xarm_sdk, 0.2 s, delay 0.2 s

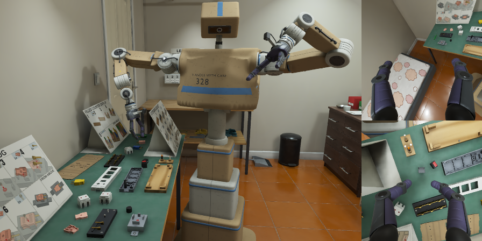R 181 -391 151, 8 32 -94, 99 -10 5, 42, tips 0 -30 146, 0 28 146. L 439 238 523, 71 -42 -57, -67 -66 -35, 126, tips 0 75 146, 0 -74 147. Base. Camera 1472 264 587, -92 -30 -24, -31 95 0
right.set_servo_cartesian([180.8, -391.5, 151.5, 176.8, -18.9, 85.1])
right.set_gripper_position(280)
right.move_thumb(0.0, -30.2, 145.8)
right.move_index(0.0, 28.0, 146.1)
left.set_servo_cartesian([439.4, 237.7, 522.5, -148.4, -48.4, -70.2])
left.set_gripper_position(850)
left.move_thumb(0.0, 74.6, 146.0)
left.move_index(0.0, -74.1, 146.5)
base.move(0.0, 0.0, 0.0)

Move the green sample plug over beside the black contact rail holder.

right.set_servo_cartesian([105.8, -450.3, 110.4, 177.1, -12.7, 87.0])
right.set_gripper_position(294)
right.move_thumb(0.0, -30.9, 145.9)
right.move_index(0.0, 30.1, 146.0)
left.set_servo_cartesian([439.4, 237.8, 522.6, -148.3, -48.4, -70.2])
base.move(0.1, 0.1, 0.0)
